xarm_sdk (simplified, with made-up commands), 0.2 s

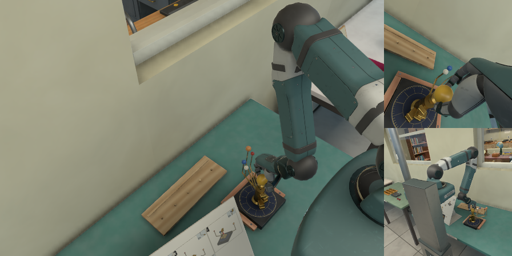R 359 -95 164, 0 0 -100, 94 -35 0, 21, tips 15 21 124, 15 68 125, 6 45 63. Base. Camera 94 458 1062, 49 -46 -74, -71 -71 -3
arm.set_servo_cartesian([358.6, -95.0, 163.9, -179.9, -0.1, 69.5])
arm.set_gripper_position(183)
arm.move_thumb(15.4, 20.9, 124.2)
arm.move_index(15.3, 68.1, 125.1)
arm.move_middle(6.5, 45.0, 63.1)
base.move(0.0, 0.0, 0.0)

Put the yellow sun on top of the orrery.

arm.set_servo_cartesian([358.1, -94.8, 159.1, -179.9, 0.0, 69.5])
arm.set_gripper_position(50)
arm.move_thumb(16.9, 37.0, 121.0)
arm.move_index(17.0, 53.9, 121.0)
base.move(0.2, 0.0, 0.0)
